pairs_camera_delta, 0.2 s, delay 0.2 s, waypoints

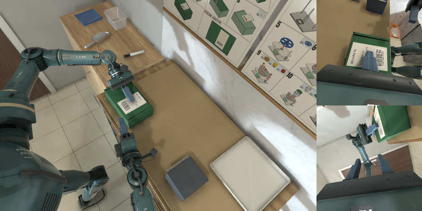R -138 77 707, -36 -73 58, -10 65 75, 50. L -125 -28 861, 44 87 20, -82 49 -31, 0. Base. Camera 815, 2 -53 -85

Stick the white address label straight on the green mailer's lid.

R: position x=+5 y=+2 z=-12 rotation rx=+0.2 ry=+0.0 rz=-0.1 | L: position x=+0 y=+4 z=+5 rotation rx=-0.6 ry=-0.1 rz=-0.2 | base forward=+0 left=+0 turn_left=+0.0
